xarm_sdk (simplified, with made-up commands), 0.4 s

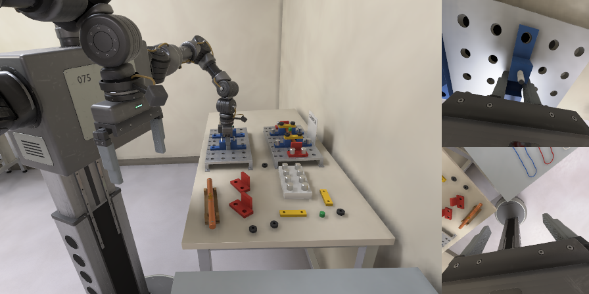R 352 -159 390, 0 0 -100, 0 -100 0, 110. L 192 583 55, 0 0 -100, 40 -92 0, 30. Camera 680 -471 611, -40 81 -43, 90 42 -6
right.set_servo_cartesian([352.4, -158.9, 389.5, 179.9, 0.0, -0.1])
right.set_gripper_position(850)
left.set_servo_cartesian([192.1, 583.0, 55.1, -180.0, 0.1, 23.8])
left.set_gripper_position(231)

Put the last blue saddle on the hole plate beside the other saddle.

right.set_servo_cartesian([352.5, -159.0, 389.5, 179.9, 0.0, 0.0])
left.set_servo_cartesian([192.3, 582.6, 54.8, -180.0, 0.1, 23.9])
left.set_gripper_position(339)
